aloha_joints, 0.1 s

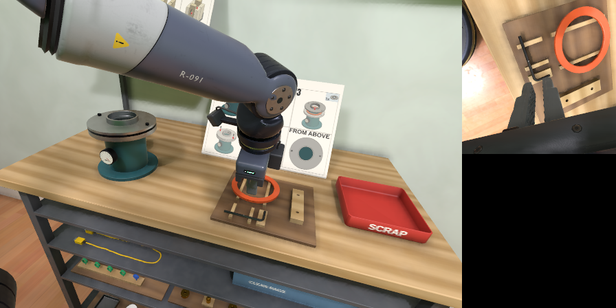R joints 55 16 93 14 58 -136, 348 -326 123, 31 -8 -95, 92 -23 31, 13. Torso joints 376. Base. Camera -45 -267 405, 88 -2 -48, 2 -100 8
[0.953, 0.274, 1.618, 0.243, 1.015, -2.381, 0.12, 0.376, 0.000, 0.000, 0.000]

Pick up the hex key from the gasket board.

[0.954, 0.268, 1.609, 0.241, 1.031, -2.377, 0.12, 0.352, 0.000, 0.000, 0.000]
